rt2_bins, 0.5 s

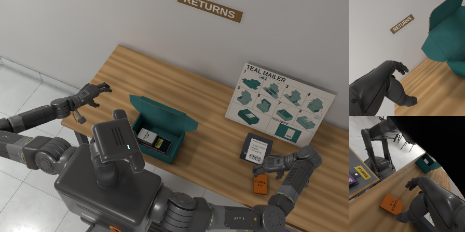R 400 -485 914, 0 2 -100, -26 97 2, 78, tips 15 1 124, 23 93 125, 6 93 125, -10 40 66, -22 39 59. L 435 322 943, 54 -20 -82, -77 29 -57, 75, tips 15 -2 124, 24 -92 126, 6 -92 125, -10 -40 66, -22 -39 60. Base. Camera -291 -284 2257, 50 17 -85, 40 -91 5

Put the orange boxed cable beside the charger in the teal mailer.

0 129 129 57 128 128 132 49 128 128 128 128 128 128 128 128 128 128 128 128 128 128 128 128 128 128 128 128 128 54 128 128 128 128 128 128 128 128 128 128 128 128 128 128 128 128 128 128
